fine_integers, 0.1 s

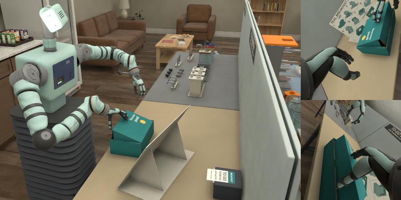R 387 -2 131, 19 14 -97, 53 82 23, 81, tips 12 -10 103, 18 89 104, 3 90 105. L 402 269 190, 0 0 -100, -87 50 0, 35, tips 13 -15 104, 18 -64 105, 4 -63 105. Base. Camera 985 -1223 878, -29 86 -41, 95 32 -1
38679,-208,13057,8630,28528,2889,8060,1224,-1023,10330,1786,8933,10415,318,8969,10544,40173,26907,18981,15678,-27211,-57,3517,1271,-1549,10406,1760,-6361,10539,364,-6291,10516,0,0,0

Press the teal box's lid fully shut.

38176,-334,11390,8805,28740,1828,8060,1227,-1059,10342,1782,8967,10441,321,8997,10540,40137,26855,19000,15669,-27214,-62,3523,1269,-1504,10420,1756,-6428,10537,365,-6306,10521,-1,-16,0
